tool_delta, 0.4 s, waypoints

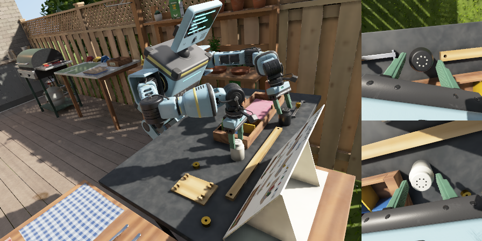R 141 541 773, 0 100 0, -62 0 -78, 60. L 419 543 988, 20 93 -31, -84 0 -54, 67. Base. Camera 1425, -8 47 88, 99 17 0

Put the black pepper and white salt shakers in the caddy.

R500500500500500500488 L500500500500500500488 B500500500
